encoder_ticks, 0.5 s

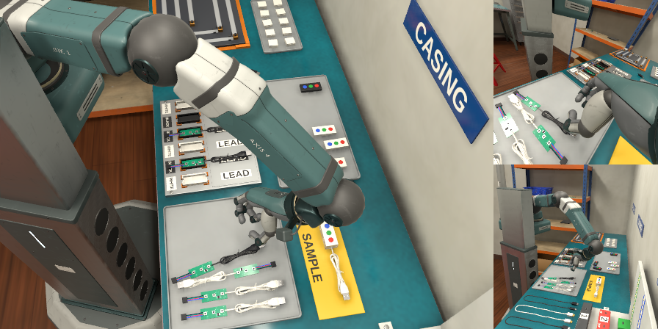R joints 104 71 59 95 -139, -86 -452 62, -33 33 -89, 71 70 0, 11, tips 18 28 106, 18 65 108, 6 43 74. Torso joints 682. Base. Camera -458 -538 846, 55 12 -82, 21 -98 -1
3233,2858,2718,3127,465,11,18,28,106,18,65,108,6,43,74,682,0,0,2048

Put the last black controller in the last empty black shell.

3230,2856,2723,3125,468,11,17,28,106,17,65,108,7,43,74,682,-73,-4,2133
